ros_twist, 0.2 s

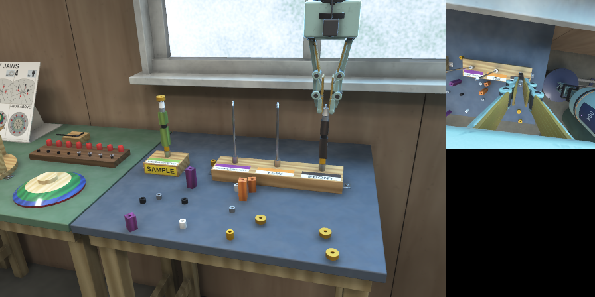R 580 -219 222, 0 0 -100, -100 1 0, 14. Base. Camera 562 721 515, 27 -87 -41, -96 -28 -5

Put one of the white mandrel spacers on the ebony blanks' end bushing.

twist: {linear: {x: -0.003, y: 0.002, z: -0.003}, angular: {x: 0.00, y: 0.00, z: 0.00}}
gripper: {position: 0.030}
cmd_vel: {linear: {x: 0.000, y: 0.000}, angular: {z: 0.00}}
